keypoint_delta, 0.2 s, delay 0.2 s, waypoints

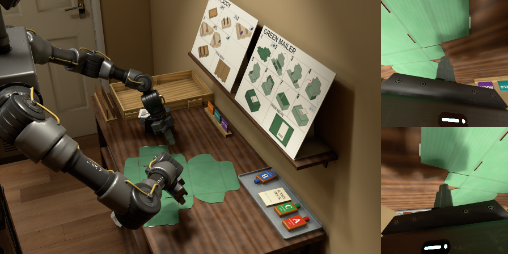R -37 1128 1224, 34 91 25, -61 1 79, 0. L -85 1127 1597, 39 91 -16, 38 0 92, 0. Base. Camera 1969, 0 55 84, 100 0 0

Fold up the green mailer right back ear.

R501540500498500500498500500 L500542499502500506498500498 B500500500
